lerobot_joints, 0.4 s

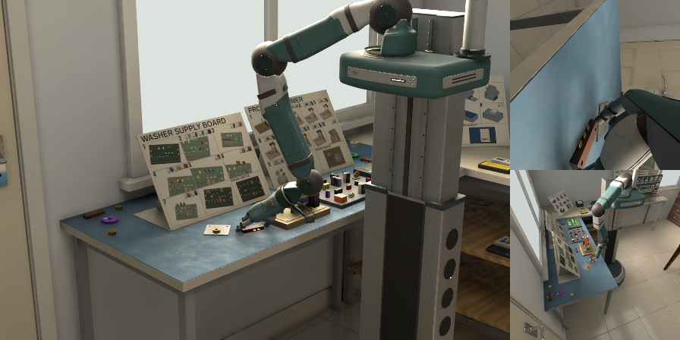R joints 61 107 98 -80 -58, 220 -334 794, -22 -66 -72, 95 -32 0, 53, tips 15 1 124, 15 94 126, 6 44 72. Torso joints 942. Base. Camera 1635 1150 1625, -66 -69 -31, -72 69 -1
{"j1.pos": 61.3, "j2.pos": 106.8, "j3.pos": 98.5, "j4.pos": -80.2, "j5.pos": -58.1, "grip.pos": 55, "thumb_x.pos": 15.3, "thumb_y.pos": 1.1, "thumb_z.pos": 124.4, "index_x.pos": 14.8, "index_y.pos": 93.8, "index_z.pos": 125.5, "middle_x.pos": 6.5, "middle_y.pos": 43.8, "middle_z.pos": 71.9, "t1.pos": 941.6, "forward.pos": 0.0, "left.pos": 0.0, "turn_left.pos": 0.0}

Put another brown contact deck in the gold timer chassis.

{"j1.pos": 61.5, "j2.pos": 103.2, "j3.pos": 102.4, "j4.pos": -79.0, "j5.pos": -56.0, "grip.pos": 58, "thumb_x.pos": 15.5, "thumb_y.pos": -1.6, "thumb_z.pos": 124.3, "index_x.pos": 14.9, "index_y.pos": 95.4, "index_z.pos": 125.4, "middle_x.pos": 6.5, "middle_y.pos": 43.7, "middle_z.pos": 74.1, "t1.pos": 941.6, "forward.pos": 0.0, "left.pos": 0.0, "turn_left.pos": 0.0}
